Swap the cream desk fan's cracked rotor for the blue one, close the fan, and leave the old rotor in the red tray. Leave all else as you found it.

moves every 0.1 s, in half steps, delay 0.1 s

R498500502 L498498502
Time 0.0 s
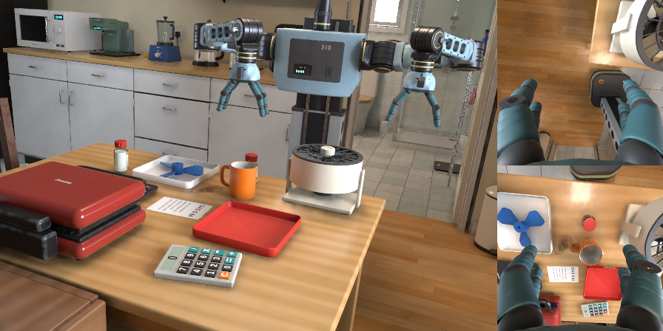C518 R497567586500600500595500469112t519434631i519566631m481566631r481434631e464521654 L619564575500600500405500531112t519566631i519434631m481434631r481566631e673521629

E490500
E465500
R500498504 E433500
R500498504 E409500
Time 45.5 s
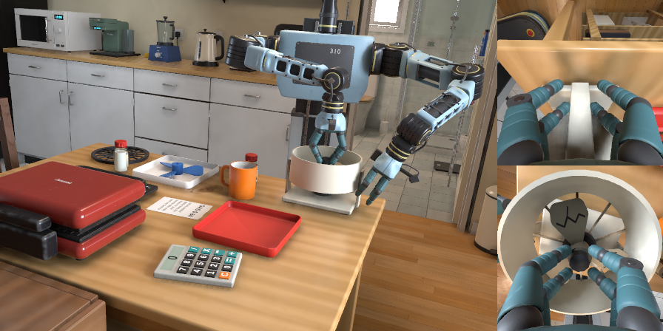C518 R558595566500600500401500512019t519482631i519518631m481518631r481482631e494528606 L587616554460590517461500408045t519531631i519470631m481479631r481521631e661538595

R498500501500496500500t500506500i500494500m500495500r500505500
Rt500506500i500494500m500495500r500505500
R498500501500492500500t500506500i500494500m500495500r500501500
R498500501498484501500t500506500i500494500m500495500
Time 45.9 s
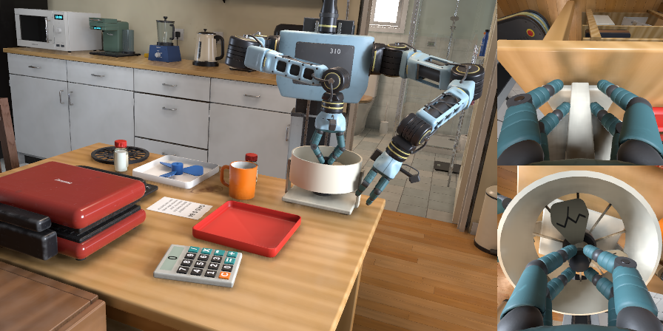C518 R558595566500600500400500509004t519490632i519510631m481513632r481485632e494529606 L587616554460590517461500408045t519531631i519470631m481479631r481521631e661538595

R498500501498462501500t500506500i500494500m500500499
R498500501500436500500t500503498i500496498m500495498r500507498
R498500501500400500500t500506496i500491495m500489495r500513495e502502499
R498498501500372500500t500507496i500490494m500488495r500514495
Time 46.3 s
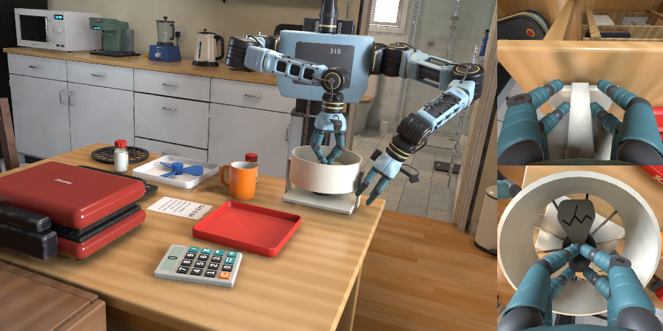C518 R558595566500600500402500479000t519493631i519507631m481510631r481487631e494529606 L587616554460590517461500408045t519531631i519470631m481479631r481521631e661538595

R498498501500354500500i500490494m500488495r500513494
R499498503500346500500t499508496i500489494m500488495r500515494e499504498
R499498503500344500500i500487493m500487494r500516493
R499498503500342500500t499509495i500487493m500487493e499500498
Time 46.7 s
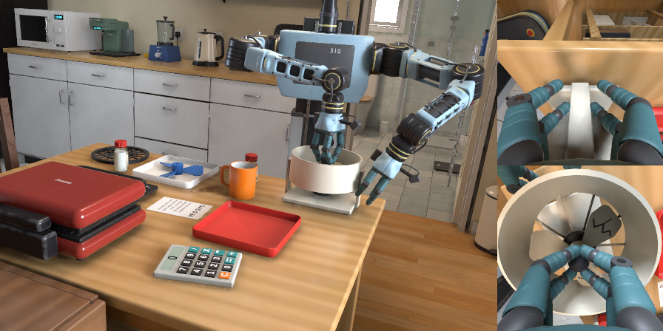C518 R558595566500600500450500413000t520496630i519505630m481507630r481488631e494530606 L587616554460590517461500408045t519531631i519470631m481479631r481521631e661538595

R497496503500342500500i500487494m500487494r500516493
R497496503500342500500t499507497
R496496501500342500500e499502498
R496498501500342500500
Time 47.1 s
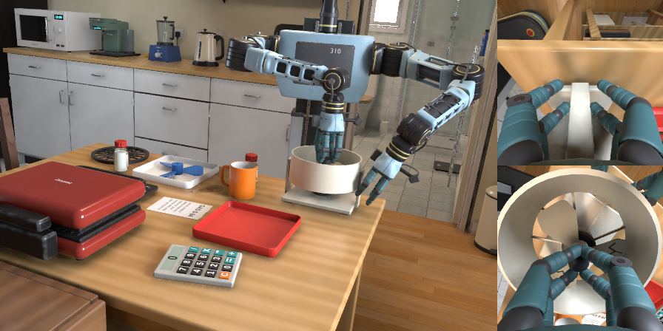C518 R559595566500600500535500406000t520497629i519505630m481506630r481490630e494530606 L587616554460590517461500408045t519531631i519470631m481479631r481521631e661538595

R496498501500342500500
R494498502500342500500e499498498
R494498500501342502500
R494498500501342502500
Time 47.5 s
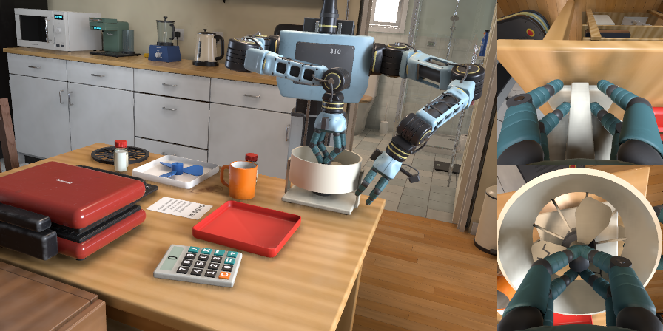C518 R559595566501600500595499468000t520497629i519505630m481507630r481490630e494530606 L587616554460590517461500408045t519531631i519470631m481479631r481521631e661538595

R495498498501342502500
R495498498500342500500e498500501
R495498498500342500500
R495498498498342501500
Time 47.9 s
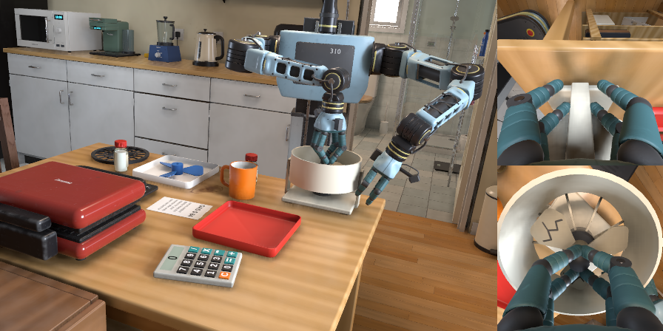C518 R559595566500600500585500553000t520497629i519506630m481507630r481490630e494531606 L587616554460590517461500408045t519531631i519470631m481479631r481521631e661538595

R497498497498344501500e502498499
R497498499498344501500
R497498499498342501500
R497498499498342501500
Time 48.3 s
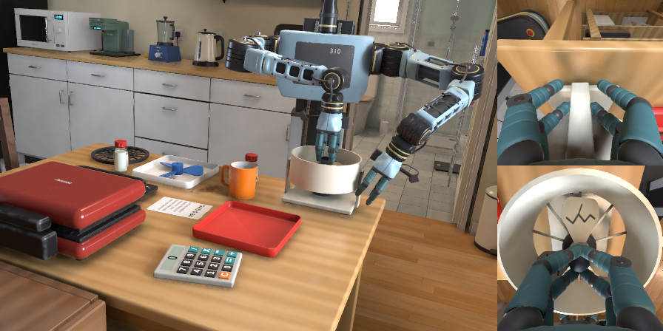C518 R558595566500600500513500599000t520497629i519505630m481507630r481490630e493531606 L587616554460590517461500408045t519531631i519470631m481479631r481521631e661538595

R497498499500342500500e502498499
R497498499500350500500
R500498500498392501500
R500498500498438501500
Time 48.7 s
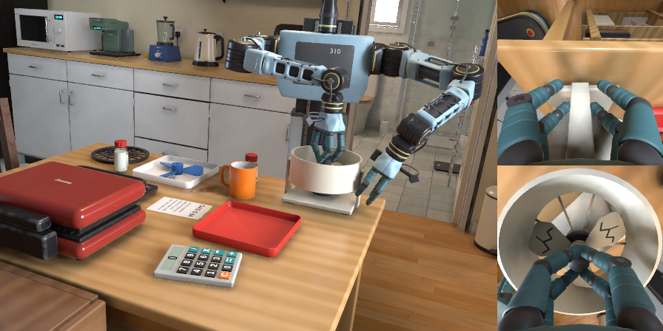C518 R558595566500600500437500577000t520497629i519505630m481507630r481490630e493531606 L587616554460590517461500408045t519531631i519470631m481479631r481521631e661538595

hold
Rr500513494
Rt499507497i500486493m500487494r500515494
hold
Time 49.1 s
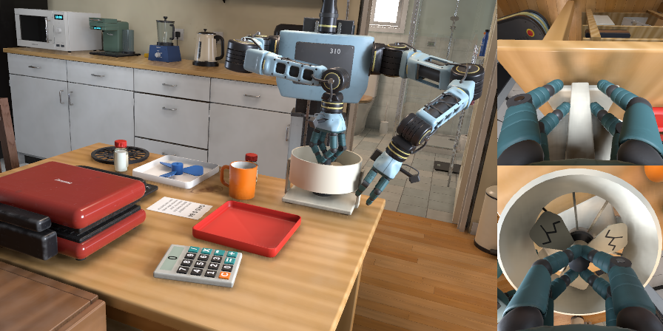C518 R558595566500600500429500570000t520498629i519505630m481506630r481490631e494531606 L587616554460590517461500408045t519531631i519470631m481479631r481521631e661538595

Rt499504498i500488494m500489495r500513494
R500498500500502500500t499496500i500498498m500498498r500504497
R500498500500504500500t499487502i500509501m500508501r500495500
R500498500500508500500t499485502i500513501m500512501r500492500
R501498502500520500500t499484502i500514501m500512501r500492500
R499500503500538500500t499490501i500511501m500509501r500493501
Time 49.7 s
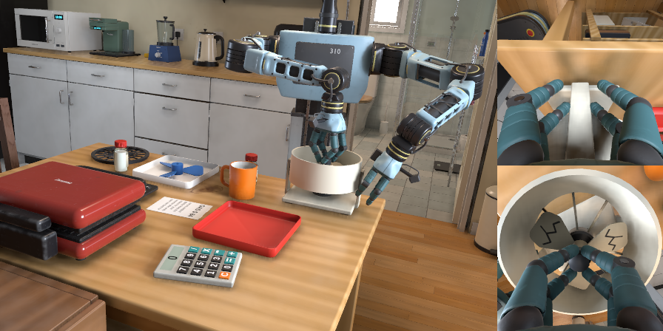C518 R558594566500600500431500572012t519485631i519514631m481514631r481485631e494531606 L587616554460590517461500408045t519531631i519470631m481479631r481521631e661538595

R499500503500570500500t499498500i500504500m500503500r500497500
R499500503500606500500i500499500e502498499
R499500503500636500500i500498500m500499500r500501500
R499500503500652500500t500501500
